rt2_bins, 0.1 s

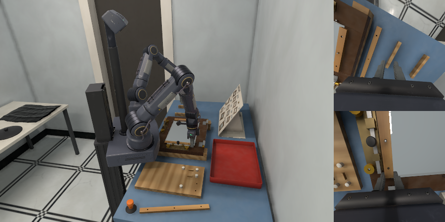R 385 -78 83, 1 0 -100, 36 93 0, 23. L 412 440 152, 1 0 -100, 1 100 0, 24. Base. Camera 122 -1209 907, 9 89 -45, 99 -12 -5

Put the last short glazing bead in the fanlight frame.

0 128 128 128 128 127 128 170 128 128 128 128 128 128 200 128 128 128
